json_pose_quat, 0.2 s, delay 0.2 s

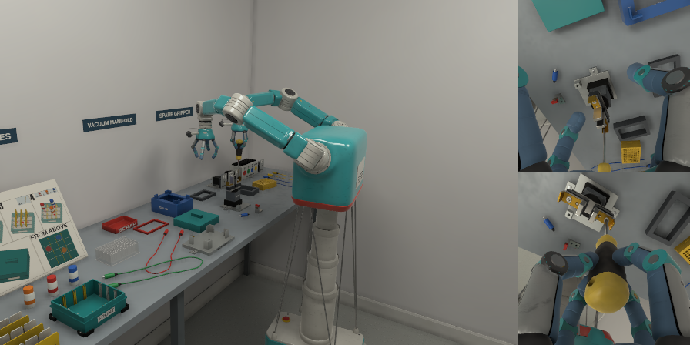R 468 -24 1149, 0 2 -100, -40 -92 -1, 23, tips 0 -15 123, 20 0 122, 0 21 122, -18 0 122. L 552 157 1128, 0 0 -100, 94 35 0, 60, tips 0 37 123, 95 0 110, 0 -36 123, -93 0 111. Base. Camera -329 1670 1549, 36 -89 -27, -92 -39 4
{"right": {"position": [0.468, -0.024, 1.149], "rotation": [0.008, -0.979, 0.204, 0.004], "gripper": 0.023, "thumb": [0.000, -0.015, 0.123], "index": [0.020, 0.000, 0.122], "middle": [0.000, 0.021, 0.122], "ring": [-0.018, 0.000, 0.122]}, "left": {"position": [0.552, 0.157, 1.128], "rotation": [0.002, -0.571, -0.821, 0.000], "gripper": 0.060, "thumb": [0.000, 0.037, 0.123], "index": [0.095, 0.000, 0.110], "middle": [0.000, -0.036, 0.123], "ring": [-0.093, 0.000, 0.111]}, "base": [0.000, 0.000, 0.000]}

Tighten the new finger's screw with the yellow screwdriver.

{"right": {"position": [0.471, -0.025, 1.146], "rotation": [0.009, -0.771, 0.636, 0.002], "gripper": 0.007, "thumb": [0.003, 0.015, 0.102], "index": [-0.022, -0.001, 0.086], "middle": [0.009, -0.019, 0.091], "ring": [0.017, -0.001, 0.094]}, "left": {"index": [0.097, 0.000, 0.108], "middle": [0.000, -0.037, 0.123], "ring": [-0.096, 0.000, 0.108]}}
